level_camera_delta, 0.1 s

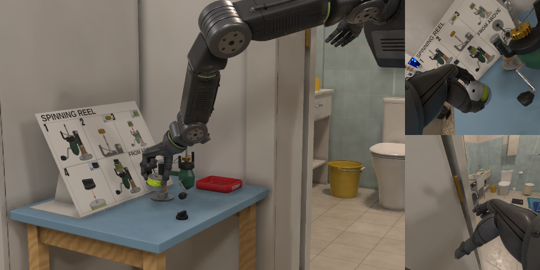R 399 -23 1768, -71 66 27, 33 -2 94, 81, tips 13 -10 103, 18 89 104, 3 90 105, -11 90 102, -24 88 86. L -126 343 1441, -18 98 6, 78 18 -59, 40, tips 13 -12 104, 20 -65 105, 5 -64 105, -8 -35 47, -18 -35 43. Base. Camera 437, 0 16 99, 100 0 0

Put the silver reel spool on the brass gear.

R500500500500500500500 L518438523503507506485t501481497i499509499m500509498r500500500l500500500 B500500500
